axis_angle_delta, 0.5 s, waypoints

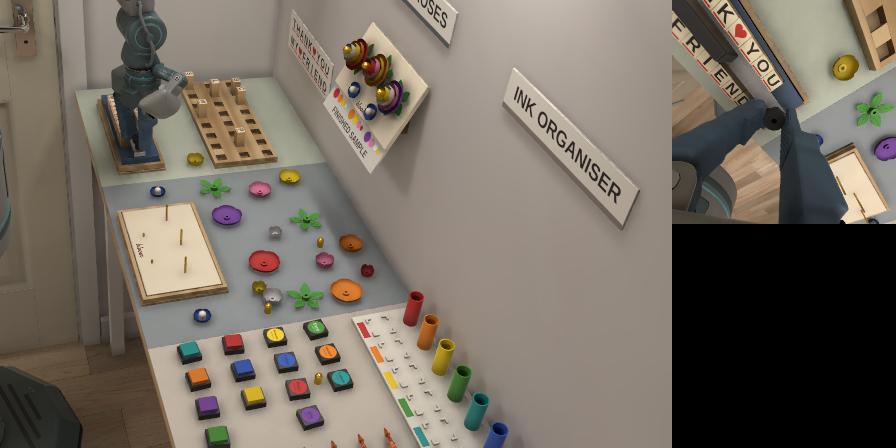R 437 -58 916, 1 0 -100, 39 -92 0, 24. Base. Camera -222 -1349 1886, 54 57 -62, 79 -60 13

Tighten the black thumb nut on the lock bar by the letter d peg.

position: -0.4 -0.1 0.0; rotation: 0.00 0.02 -1.00 21.5; gripper: 0.0
base: 0.0 0.0 0.0
